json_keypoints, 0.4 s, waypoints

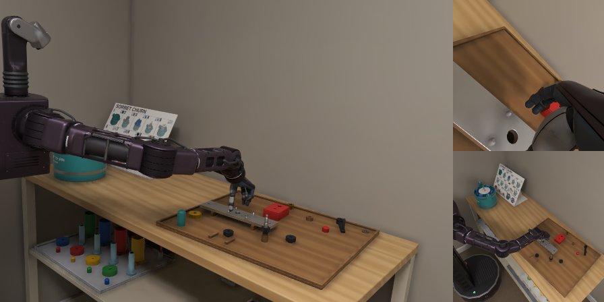R 618 -351 61, 0 -1 -100, 98 21 -1, 70, tips 13 -2 104, 20 80 105, 5 80 105, -8 34 56, -18 32 50. Base. Camera -330 -1304 547, 66 72 -22, 74 -66 7
{"arm": {"points": [618.4, -349.9, 181.2, 574.0, -360.1, 61.4, 661.6, -341.0, 60.9], "thumb": [12.6, -1.8, 104.4], "index": [20.0, 80.4, 105.2], "middle": [5.2, 80.4, 105.4], "ring": [-8.0, 33.8, 55.7], "little": [-17.6, 32.3, 50.3]}, "base": [0.0, 0.0, 0.000]}

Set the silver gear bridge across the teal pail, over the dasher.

{"arm": {"points": [616.8, -348.9, 155.1, 572.4, -359.1, 35.4, 660.0, -340.1, 34.8], "thumb": [12.7, -1.8, 104.5], "index": [19.9, 80.6, 105.2], "middle": [5.1, 80.2, 105.4], "ring": [-8.0, 33.6, 54.9], "little": [-17.4, 32.3, 50.4]}}
